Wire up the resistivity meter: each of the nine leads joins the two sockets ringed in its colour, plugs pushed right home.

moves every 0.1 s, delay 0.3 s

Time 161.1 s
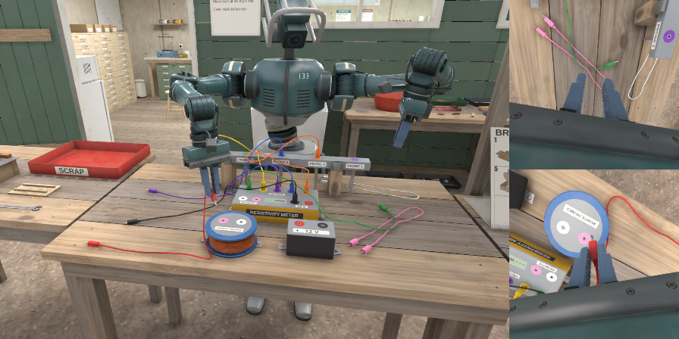C524 R476599435507599492424500435012e448546511 L597575459484599505531500595026e646540517

R535493502506465513500
R536494502504465514500
R536495503502465515500
R538496504500465515500
R539497504499465514500
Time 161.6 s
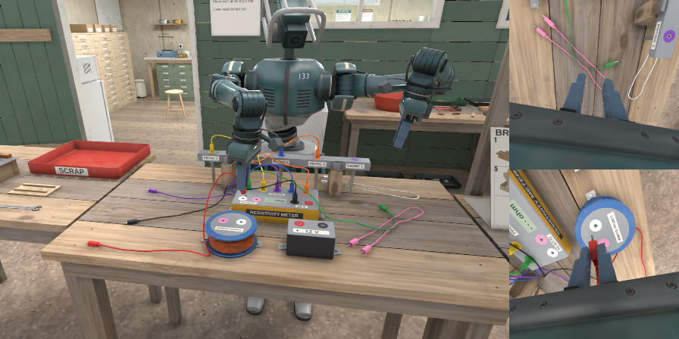C524 R496595436485599503479500402012e481546506 L597575459484599505531500595026e646540517

R540500506497466513500
R542503509496466513500
R542507514494467512500
R543512520493469510500
R540519527493472508500
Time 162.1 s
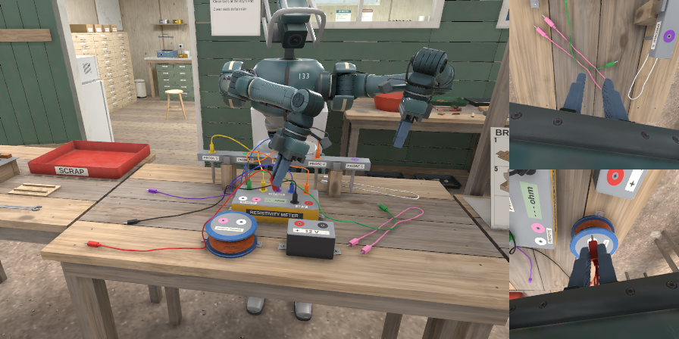C524 R517594440462591482542500409012e490542508 L597575459484599506531500595026e646540517

R536523532494476506500
R529525534496486504500
R522524532499495501500
R514518524
R508511515
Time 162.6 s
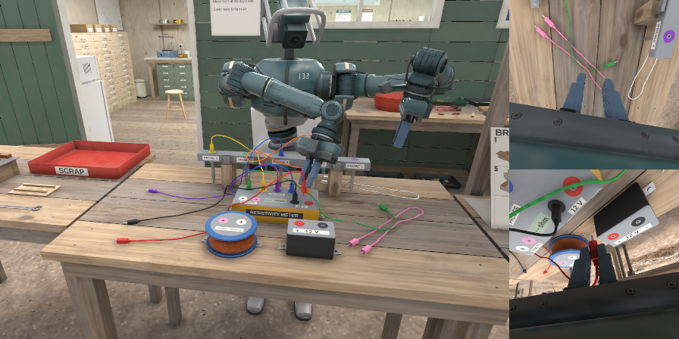C524 R537604454464581454578500438012e490539509 L597575460484599506531500595026e646540517

R503505507
hold
hold
R500500500
hold
